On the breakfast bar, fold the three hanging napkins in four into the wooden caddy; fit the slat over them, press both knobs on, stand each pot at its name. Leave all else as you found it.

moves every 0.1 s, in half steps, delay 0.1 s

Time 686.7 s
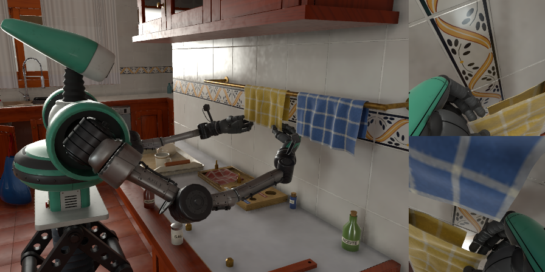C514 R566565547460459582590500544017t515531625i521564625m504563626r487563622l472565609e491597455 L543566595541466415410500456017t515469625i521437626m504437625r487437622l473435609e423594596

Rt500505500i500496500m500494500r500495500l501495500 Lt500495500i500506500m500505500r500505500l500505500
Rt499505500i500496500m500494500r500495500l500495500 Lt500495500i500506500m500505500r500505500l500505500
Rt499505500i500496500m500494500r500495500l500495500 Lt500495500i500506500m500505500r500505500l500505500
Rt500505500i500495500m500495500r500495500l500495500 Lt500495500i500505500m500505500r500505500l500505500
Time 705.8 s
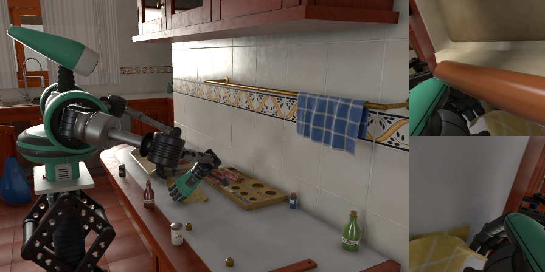C514 R476641577460556572445548432021t515529625i521565625m504565625r487566622l472567609e473570491 L459642630533556424588452502021t515471625i521435625m504435625r487434622l473432609e391565671

hold
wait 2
Rt501497500i500504500m500503500r500503500l500504500 Lt501504500i500497500m500497500r500497500l500497500
hold
Ri500503500 L500498500
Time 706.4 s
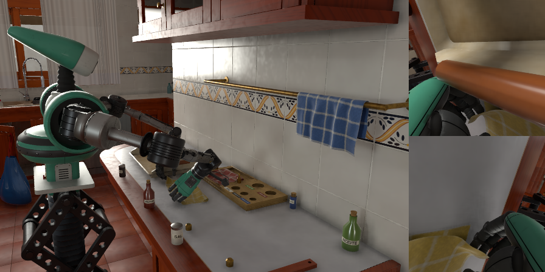C514 R476641577460556572445548432027t515526625i521568625m504568625r487569622l472571609e473570491 L459642630533556424588452502028t515474625i521432625m504431625r487431622l473429609e391565671

hold
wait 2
R498498501t500496500i500503500m500503500r501503500l500503500 Lt500503500i500496500m500497500r500497500l500496500
hold
R500498500 L498498501i500497500
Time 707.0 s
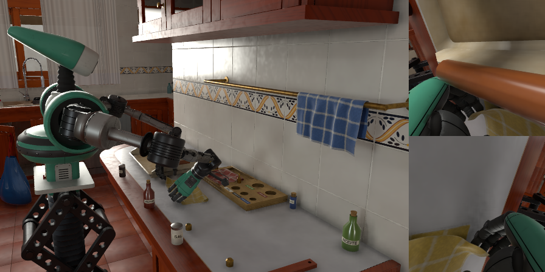C514 R476641578460556572445548432033t515523625i521571625m504571625r487572622l472574609e473570491 L460642630533556424588452502034t515478625i521429625m504428625r487428622l473426609e391565671

Rr500501500
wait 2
Rt500497500i500503500m500503500r500503500l500503500 Lt500503500i500497500m500497500r500497500l500497500
R500498500
Rm500503500
hold
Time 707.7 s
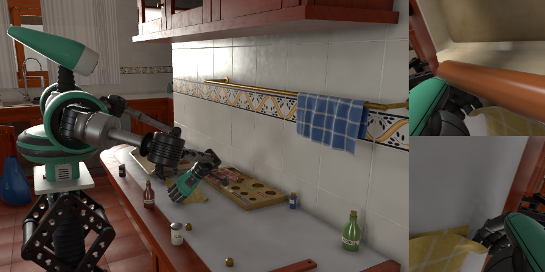C514 R476641578460556572445548432042t515518625i521576625m504575625r488576622l472578609e473570491 L459641631533556424588452502042t515482625i521424625m504424625r487424622l473422609e391565671

hold
hold
hold
L500498500
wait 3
R495498498 L497500497
R492498495t500499500i500501500m500501500r500501500l501501500 L492498496t500501500i500499500m500499500r500499500l500499500
R486496490 L485496493
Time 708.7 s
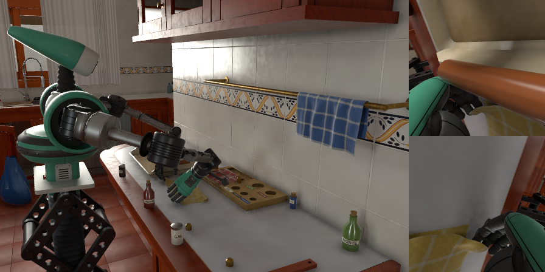C514 R475640577460556572445548432043t515518625i521576625m504576626r488576622l472578609e472570491 L459641630533556424588452502043t515482625i521424625m504424625r487424622l473421609e390565671

R481496488t500498500i500502500r500502500l500502500 L481494490t500502500i500499500m500499500r500498500l500499500
R481492488i500501500r500501500l500501500 L481494488500502500500i500499500
R485490488t500499500 L484490491t500501500
R492480490 L487480494
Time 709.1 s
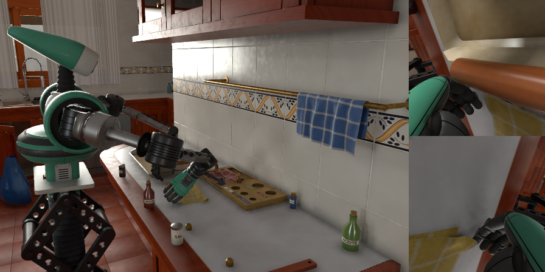C514 R472639575460556572445548432046t515516625i521577625m504577626r488578622l472580609e472570487 L455640628532556423588452502046t515484625i521423625m503423625r487422622l473420609e388564673

R497470493t500501500i500499500r500499500l500499500 L491470493t500499500i500501500r500501500
R499456492 L492456495
R500446489t500502500m500499500r500498500l500498500 L493446494i500501500l500501500
R502450489t500501500r500499500l500499500 L496450495m501501500e488472507
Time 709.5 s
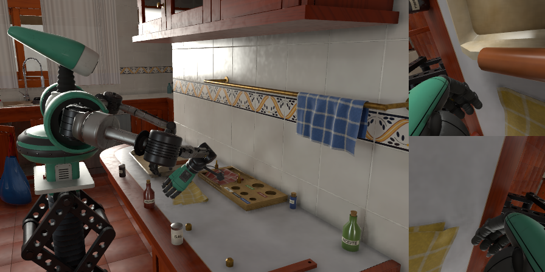C514 R471632573460556572445549432045t515517625i521577625m504577626r488577622l472579609e471567484 L454633627532556423587452502045t515483625i521423625m503423625r487422622l473420609e385561674

R505460490i500499500 L498460494t500499500m501500500r500501500
R507474489502500499500 L502474493502502499500i500501500m500501500
R507484489504498499500m500499500 L504484494503502497500i500501500m500499500
R506490487505498496500 L505490492506504493500m500501500
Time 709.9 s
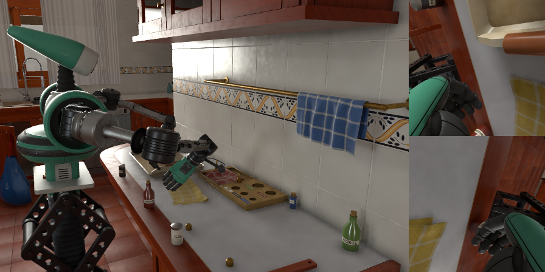C514 R472625571460556573445549432043t515518625i521576625m504576626r488577622l472578609e470564480 L453626626532556424587451501044t515482625i521424625m504423625r487423622l473421609e383556675

R508490486507498491500 L505490492508504493500m500499500r500501500l500501500
R508492486510496488500 L508490488512506491500m500502500
R509492484512496487500t500501500i500499500r500499500l500499500 L510490488513508489500t500499500i500501500
R509492484514496486500 L512492487514510486500t500495499i500502500m500501500
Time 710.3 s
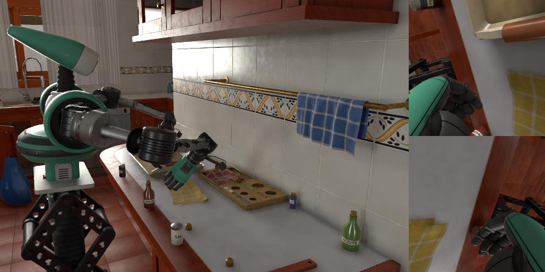C514 R474623568462554575450557434043t515518625i521576625m504575625r488576622l472578609e468563476 L455624624533559426584446494043t515482625i521424625m504424625r487424622l473422609e383554675

R512492485517496483500t500502500m500499500 L512492487517512483500t500499500i500501500r500501500l500501500
R512494485518494480500t500501500 L514492486519514482500m500501500
R511494483519492478500 L515492484521514482500
R513494482521492475500 L517492483522514479500
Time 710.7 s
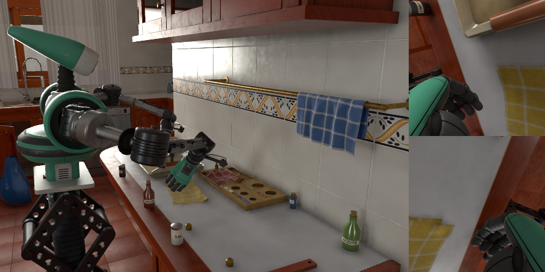C514 R476622565466549580461570441040t515519625i521575625m504575625r488576622l472578609e465562469 L458623621533564431576438480041t515481625i521426625m504425625r487425622l473423609e385552674

R513496482523492475500i500499500r500499500l500499500 L517492483523516476500t500499500m500499500
R513496482524492474500 L517492483523518476500m500501500e515472490
R513496482524492474500t500501500 L516494481524518478500m500500501r500501500l499501500
R513496484524492472500 L516494481526518478500i500501500m500501500
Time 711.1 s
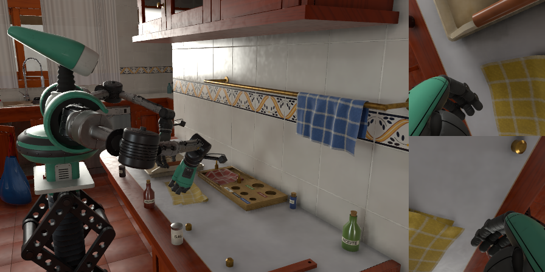C514 R479620562469541586479585452040t515519625i521574625m504574625r488575622l472577609e459561461 L462621618536569438561432460040t515480625i521426625m504426625r487425622l473423609e388547673

R513498484524490472500m500499500 L518494480525520476500i500501500l500501500
R513498484524490472500 L520496480525520476500
R513498484524490472500r500499500l500499500 L518496480526520478500t500499500
R513498484524490472500 L518496480524520478500m500501500
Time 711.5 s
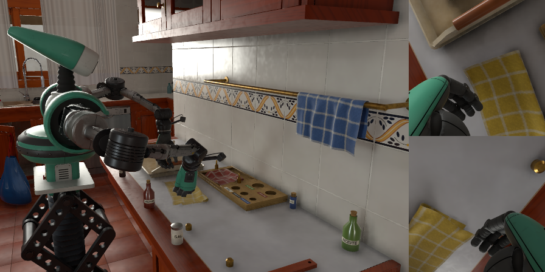C514 R482620558471532590500594467039t515520625i521574625m504574625r488575622l472577609e452560454 L466621614540573445542432440039t515480625i521426625m504426625r487426622l473424609e392543670

R513498484524490472500i500499500 L519496482523522481500m500499500r500501500l500501500
R513500484522490473500 L519498482523522481500i500501500m500501500
R514500486520490473500t500501500 L521496482521522482500i500501500m500499500
R514500486519490476500 L520498480520520484500m500501500
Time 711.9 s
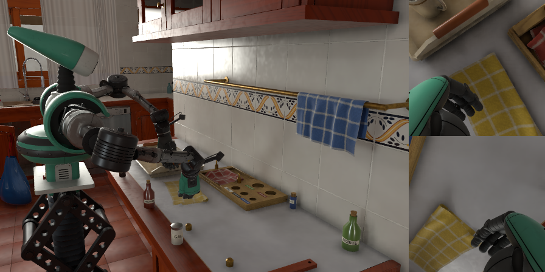C514 R485619555469523592522596483038t515520625i521573625m504574625r488574622l472576609e446558450 L470620611542576451522439424038t515479625i521427625m504426625r487427622l473425609e396540667

R513500489517490477500m500499500r500499500 L519498482519520487500t500499500m500499500r500501500e525486476
R511500489515490477500 L517498483517520489500m500501500e520486480
R509500490513490478500i500499500l500499500 L517498483515522490500i500501500m500502500l500501500e521488477
R508500488512490481500 L518500485514520493500m500502500e520494480
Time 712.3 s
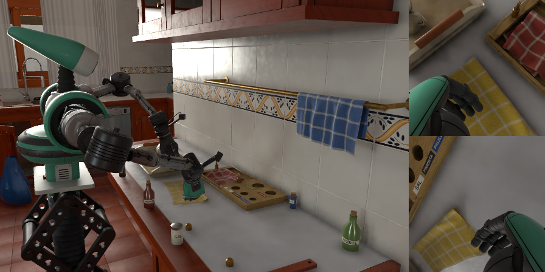C514 R488619553466517592539592497037t515520625i521573625m504573625r488573622l472576609e443557448 L474620607542579455504448415037t515479625i521427625m504427625r487427622l473425609e401537662

R509498490510490481500 L518498485513520495500
R509502490510490481500 L515502484514520497500
R508500493510490481500t500501500 L516500486514520497500t500499500
R508500493508490482500 L516500486512520498500
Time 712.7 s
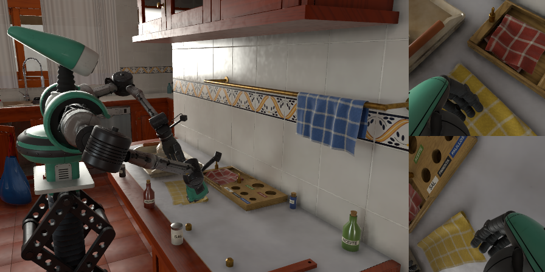C514 R489619551461515591551586508037t515521625i521572625m504573625r488573622l472575609e442557447 L478620604538582457489457410036t515479625i521428625m504428625r487428622l473425609e405536658

R510500492508490482500 L515502484512520498500
R507500491508490482500 L515504484512520498500
R507500491508490482500m500499500r500499500l500499500 L515506484514522497500t500499500r500501500l500501500
R508498493508492482500 L518506485514522497500i500501500m500501500
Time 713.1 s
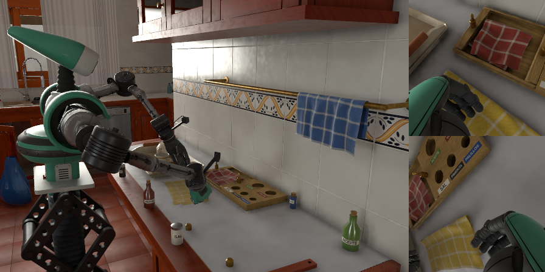C514 R491619549457515589561578517036t515521625i521572625m504573625r488573622l472575609e442557447 L481621600533585459475466409035t515478625i521428625m504428625r487428622l473426609e408536654

R508498493508490482500 L517506483512522498500i500499500m500499500
R508500493508490482500 L517506483512522498500i500501500m500501500e515494477
R506500493508490482500t500501500i500499500 L515506484514522497500i500499500m500499500r500501500l500501500e515496477
R506500493508490482500 L516506486514522497500i500501500m500501500e513508484
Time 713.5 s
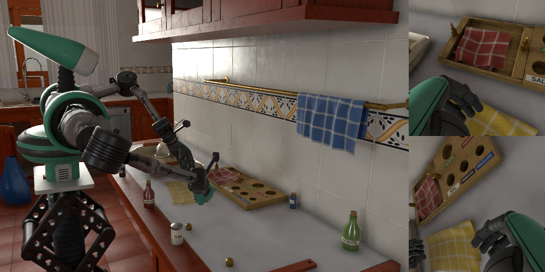C514 R493619548452516586569568526035t515521625i521572625m504572625r488572622l472574609e442558447 L485622597528588462460475412034t515477625i521429625m504428625r487428622l473426609e411535650

R508498493508490482500 L516508486515524499500i500501500m500501500e511526496
R507498495508490480500 L515510484515524499500e512532498
R507498495508492480500m500499500r500499500l500499500e503502501 L515510484513522500500t500499500i500501500m500501500e511532496
R504500494505492485500e503504501 L512510487511518500500e509528497
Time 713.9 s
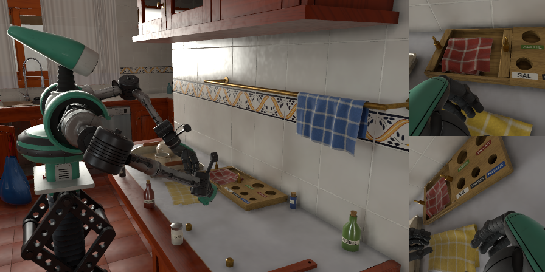C514 R494619546449518584576556534034t516522625i521571625m504572625r488572622l472574609e443558448 L488624594522592468445484418033t515477625i521430625m504429625r487429622l473427609e414539648

R505498496505494490500 L511506489508516499500e506524498
R504498499505494490500 L508506493508514499500e504518499
R501500497503494490500 L508504493506512500500e505516496
R503500497502494489500e499506503 L509508490508514499500
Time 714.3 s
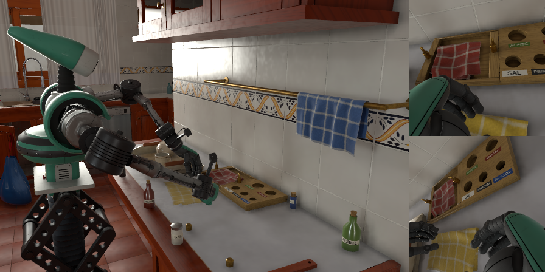C514 R495619545446520582578548540034t516522625i521571625m504571625r488571622l472573609e444559448 L490626592519594472436490424032t516476625i521430625m504430625r487429622l473427609e415544647

R503498497504494488500e498508501 L512508487511518500500
R503500497505492485500t499501500i500499500e498514501 L512512485511520502500
R504498494506490483500 L513510484513522501500
R507500495508490480500 L515516484516526503500i500501500m500501500r500501500l500501500e511514483
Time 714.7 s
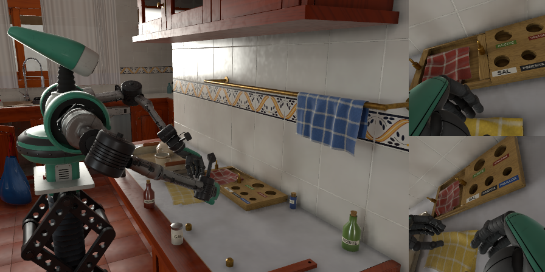C514 R495619545444523580580539545033t515522625i521571625m504571625r488571622l472573609e444560448 L492628590514596477427494432032t516476625i521430625m504430625r487429622l473427609e417546645

R507496495507490478500 L517512483516528503500
R503498497505490479500 L516514481517528504500
R505496496505490479500 L516516481517528504500e511516479
R503498497505488479500 L516518481517530506500t499499500e510526481
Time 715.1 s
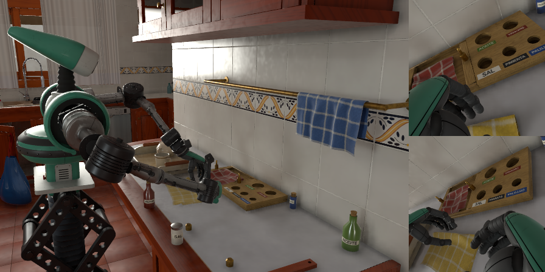C514 R497619543442529577582524552032t515523625i521570625m504571625r488571622l472573609e444564448 L495631586508599486415499448031t516476625i521431625m504431625r487430622l473428609e420548640

R503498497504488477500 L515518482517530506500l500501500
R504498499503490480500t500501500m500499500r500499500l500499500 L515516484517526506500
R502498499503492484500 L510510488512518504500
R502498499503496490500 L505506492507512502500
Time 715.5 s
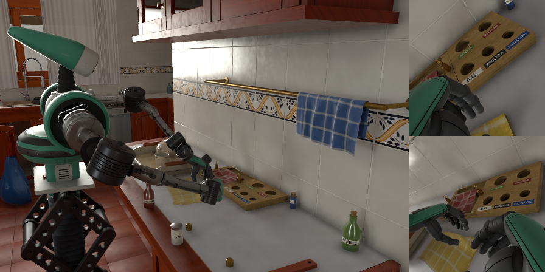C514 R497619543441535573580511559032t515523625i521570625m504570625r488571622l472573609e444566449 L499635583501600498406500466030t515476625i521431625m504431625r487430622l473429609e422552635

L501502497503506501500
hold
hold
L500500500
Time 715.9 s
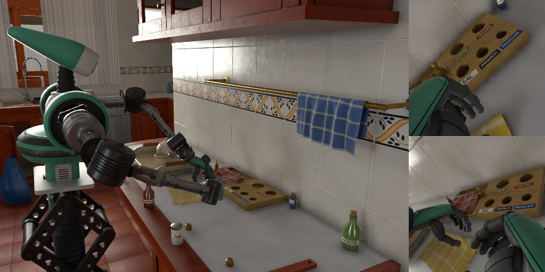C514 R498619543442536573580508560031t515524625i521570625m504570625r488570622l472573609e444566449 L499636583500600500405500469030t515475625i521431625m504431625r487430622l473429609e423552633

L500502500
L502508499
L502516499t500499500i500501500m500501500r500501500e500522500
L504530499e499530498
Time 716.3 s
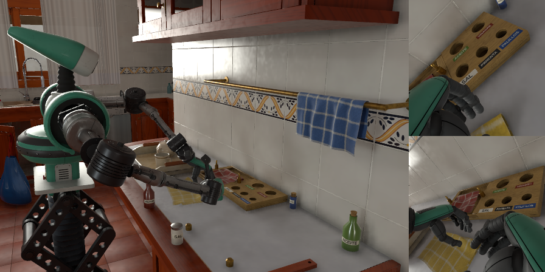C514 R497619543442536573580508560031t515524625i521570625m504570625r488570622l472573609e444566449 L499637583500600500405500469030t515475625i521431625m504431625r487430622l473429609e423553633

L504538500e500540496
R500500500 L504536500e499538496
L500528500e497534499
L499520498e497526499
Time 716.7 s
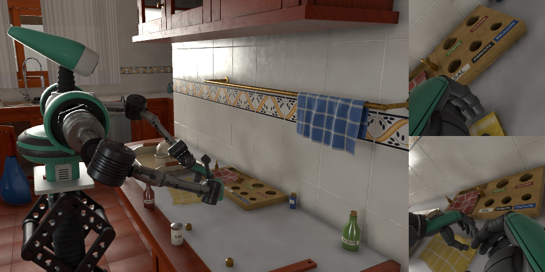C514 R498619543442536573580508560031t515524625i521570625m504570625r488570622l472573609e444566449 L500644582500600500405499469028t515475625i521432625m504432625r487431622l473429609e423560632

L500516500e496524501
Le495520504
L499504503
hold
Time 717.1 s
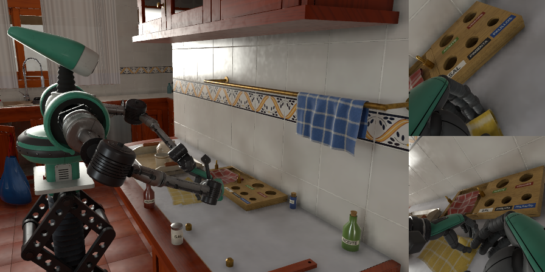C514 R497619543442536573580508560031t515524625i521570625m504570625r488570622l472573609e444566449 L500647582500600500405500469028t515474625i521432625m504432625r487431622l473429609e422565633

hold
L500504500
L500506500t500498500i500502500m500502500r500502500l500502500
L497506499t500495499m500501500r500505500l500506500
L496506500t500497500m500501500r500502500l500502500
L496506500t501495499i500502500r500504500l500505500
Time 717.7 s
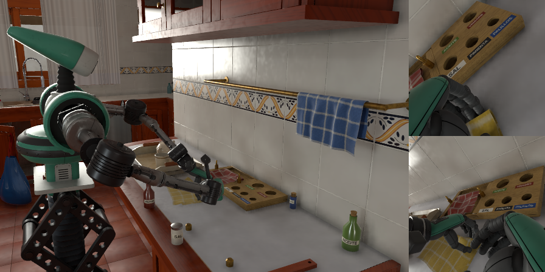C514 R497619543442536573580508560031t515524625i521570625m504570625r488570622l472573609e444566449 L500647582500600500405500469026t514473624i521433625m504433625r487433622l473431609e422566633

L496506500t502485496i500508498m500504499r500503500
L494506500t503472490i500515496m500508498
L493504498t504466484i499518493m500510496r500502500l500502500
L493502498t503475487i499515494m500508497r500503500l500503500
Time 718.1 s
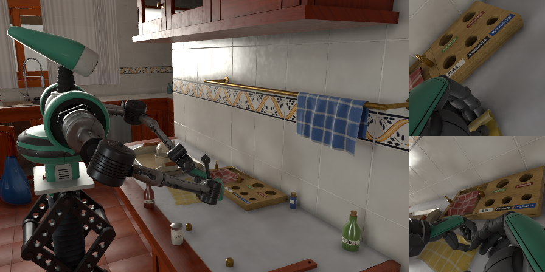C514 R497619543442536573580508560031t515524625i521570625m504570625r488570622l472573609e444566449 L499647582500600500405500470006t516459621i521440624m504437624r487437622l473436609e422566633

L493502498i499515494m500507498r500504500l500504500
L494502500t504482490i500516494
L495502498t504481490i500517494m500507499r500503500
L495502498i499518494m500507498l499502500
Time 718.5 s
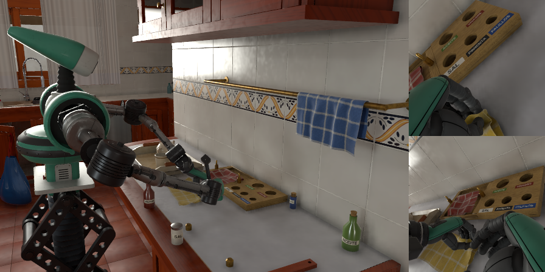C514 R497619543442536573580508560031t515524625i521570625m504570625r488570622l472573609e444566449 L498647582500600500405500469000t516452618i521440624m504441623r487441622l473439609e422566634

L494502496t503480489i498519493m501507498r500502500l499502500
L493504498t503479488i498520492m501507497r500503500l500503500
Lt504478488m501507497
L496504500l500502500
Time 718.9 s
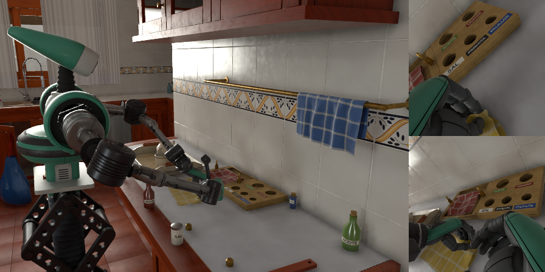C514 R497619542442536573580508560031t515524625i521570625m504570625r488570622l472573609e444566449 L497647581500600500405500469000t515452619i520441625m504443624r487444622l472442609e422566634

Li501520492r500501500
Lt504478487i501521492m500508497r500501500l500501500
hold
Lt503477487i497521491m500507497r500501500l500501500
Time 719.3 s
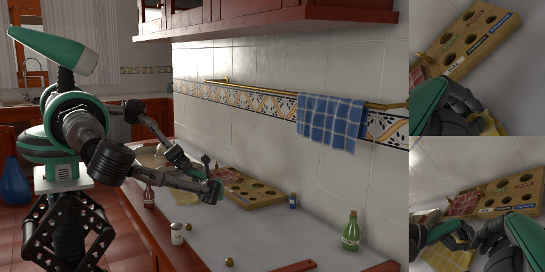C514 R497619543442536573580508560031t515524625i521570625m504570625r488570622l472573609e444566449 L497647582500600500405500469000t517451619i522441625m504444623r487446622l472444609e422566634

Li496521491m501507497r500501500l500502500
Li498522491
Lr500501500
Lt505476486
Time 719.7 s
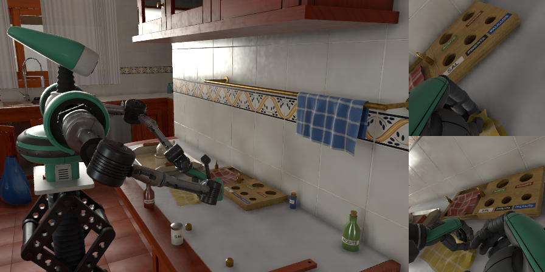C514 R497619542442536573580508560031t515524625i521570625m504570625r488570622l472573609e444566449 L497647581500600500405500469000t514451620i516441625m503446623r487447622l473445609e422566634

L500504500
L500502500
L500494500
L498484501497500499500
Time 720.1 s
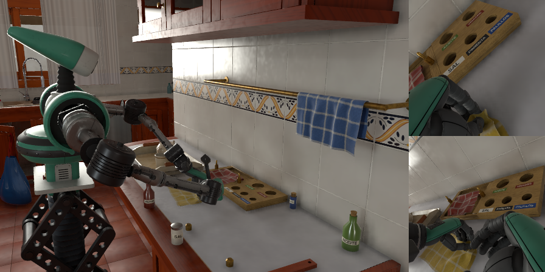C514 R497619543442536573580508560031t515524625i521570625m504570625r488570622l472573609e444566449 L496647581500600500405500469000t515451620i517440625m504446623r487447622l473446609e422566634

L496474501497502499500i503523490m501507497r500501500
L497468503496502500500
L495462504493504498500
L491460505490506497500
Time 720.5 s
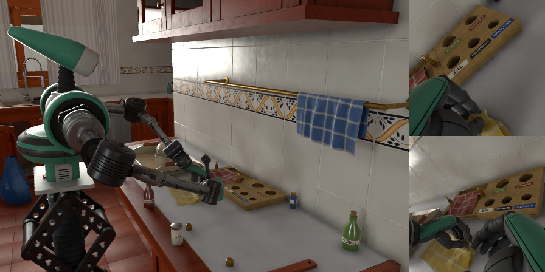C514 R498619543442536573580508560031t515524625i521570625m504570625r488570622l472573609e444566449 L496643582501600498405500470000t515451620i516440625m504446623r487448622l473446609e421564637

L488456509487508499500
L483450511483512500500
L478450515482514503500e469474554
L474454516482514503500e466474553
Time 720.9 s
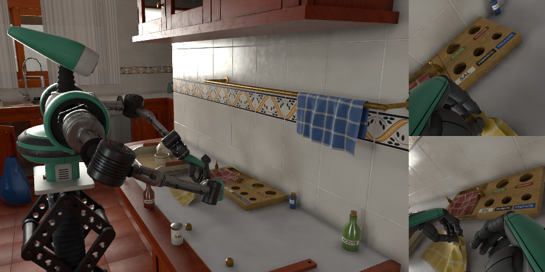C514 R498619542442536573580508560031t515524625i521570625m504570625r488570622l472573609e444566449 L493634583501599489403498476000t515451620i517440625m504446624r487448622l473446609e417560646

R501498504500498500500e499514503 L466458519482514503500e459480556
R503496509503498503500e500524504 L457462522480516503500e450486559
R504496511506496504500 L456464525478516504500
R503496514506496504500 L456468525481516505500
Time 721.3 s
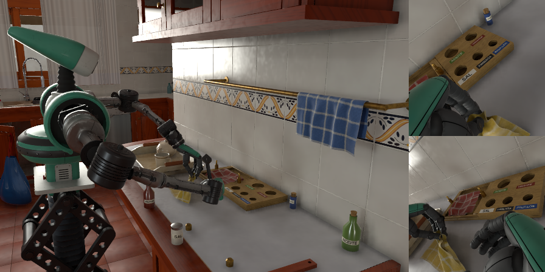C514 R498618543441535572579508561031t515524625i521570625m504570625r488570622l472573609e444569450 L486624586498597475401494487000t515451620i517440626m504446624r487448622l473446609e409556657

R504496516506496504500 L468464518486518503500
R503498514506496504500e502532512 L484460508492518501500
R502500512506496504500e500534513 L494460502496520500500
R502502510506498504500e500530513 L500460500497520499500
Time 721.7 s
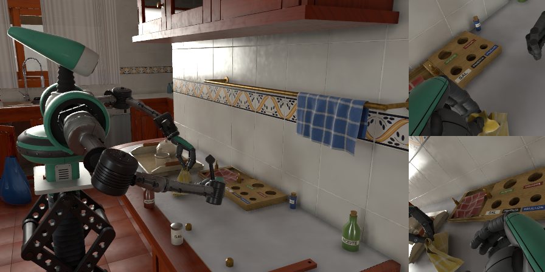C514 R498617546437530572577507564031t515524625i521570625m504570625r488570622l472573609e445574452 L479617589493594466400492499000t515451620i517440626m504445624r487448622l473446609e400553665

R502500512506498504500e502524512 L505456502497522499500
R500502513506496504500e503526514 L506456504498524501500
R499500515505496502500e503526514 L507456506500524500500
R499498515505496502500e501524515 L510454505500524500500
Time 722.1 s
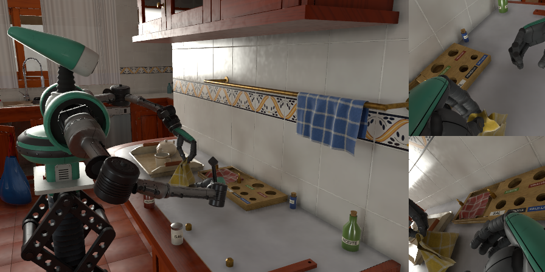C514 R499618549435525571575507566031t515524625i521570625m504570625r488570622l472573609e445580455 L480608590488593466401492515000t515451620i517440626m504445624r487448622l473446609e399551666

R499500513503496503500e501524515 L515452507501526502500
R499500513503496503500e501524515 L522452507503528501500
R498502511503498503500e500520511 L520460508502524499500i503524490
R498500507503498503500e497516510 L515472507500518500500
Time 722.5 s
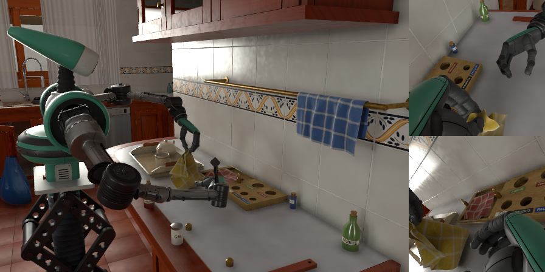C514 R498618552432522570573507568031t515524625i521570625m504570625r488570622l472573609e445585458 L483599591481593470406492533000t516451620i517440626m504445624r487448622l473446609e401549664

R498500505 L508484504t504476486
L503492501500504500500l500501500
Lt502476486i499525490m500506497
hold
